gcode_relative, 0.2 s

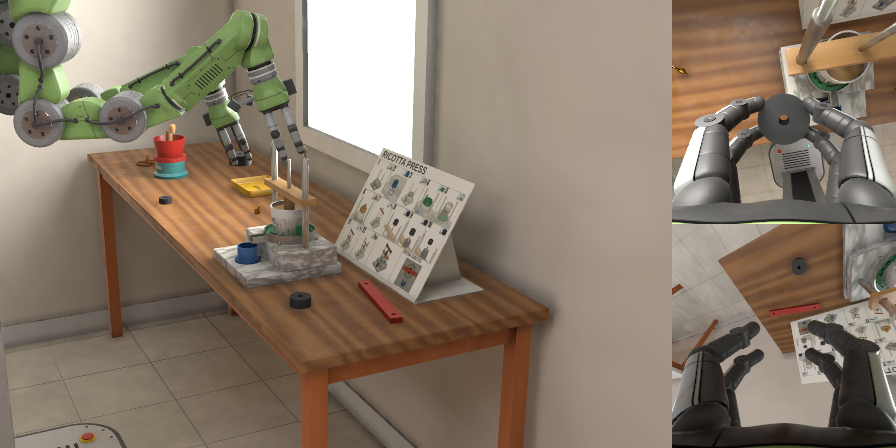R 516 -422 1132, 30 -15 -94, 35 93 -4, 52, tips 19 -34 146, 18 34 146, -18 33 146, -18 -33 146. L 565 14 1020, 33 -6 -94, -20 -98 -1, 39, tips 19 27 146, 18 -28 146, -18 -28 146, -18 28 146. Base. Camera -228 -2110 1540, 43 85 -30, 89 -45 0

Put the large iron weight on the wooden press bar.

T1 G91 G1 X0.0 Y0.0 Z0.0 A0.0 B0.0 C0.0 S52.5
T2 G91 G1 X-2.4 Y-42.5 Z17.9 A-0.3 B0.1 C-5.5 S24.3
T2 M100 (ring) 0.0 -1.0 0.0
